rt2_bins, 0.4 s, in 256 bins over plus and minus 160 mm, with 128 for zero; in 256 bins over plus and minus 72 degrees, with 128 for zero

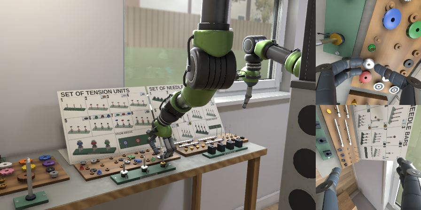R 457 -267 256, 69 -8 -72, 72 4 69, 126, tips 0 -75 146, 12 74 147, -12 74 147. L 460 128 20, 4 1 -100, 96 27 4, 23, tips 0 20 130, 12 -20 131, -12 -20 131. Base. Camera -420 669 423, 84 -50 -19, -51 -86 2

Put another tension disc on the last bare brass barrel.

0 128 128 128 128 128 128 0 128 128 128 128 128 128 128 128 128 127 128 125 128 128 128 208 128 128 128 128 128 128 128 128 128 128 128 128
